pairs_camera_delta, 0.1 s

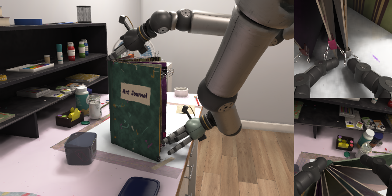R -128 -168 1050, -75 37 55, 31 -53 79, 49, tips 0 -33 144, 23 102 129, 0 33 146, -23 102 129. L 94 168 1090, -81 48 33, 30 -13 94, 11, tips 0 16 145, 23 -103 129, 0 -14 146, -23 -102 129. Camera 1246, 0 -96 -28

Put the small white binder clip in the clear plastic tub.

R: position x=+1 y=+14 z=+5 rotation rx=+0.9 ry=+0.4 rz=-1.6 grip=+12 thumb thumb_x=+0 thumb_y=-11 thumb_z=+1 index index_x=+0 index_y=+0 index_z=+0 middle middle_x=+0 middle_y=+0 middle_z=+0 ring ring_x=+0 ring_y=+0 ring_z=+0 | L: position x=-4 y=+1 z=+1 rotation rx=+0.0 ry=+0.0 rz=+0.0 grip=+1 thumb thumb_x=+0 thumb_y=+1 thumb_z=+0 index index_x=+0 index_y=-1 index_z=+0 middle middle_x=+0 middle_y=-1 middle_z=+0 ring ring_x=+0 ring_y=+0 ring_z=+0
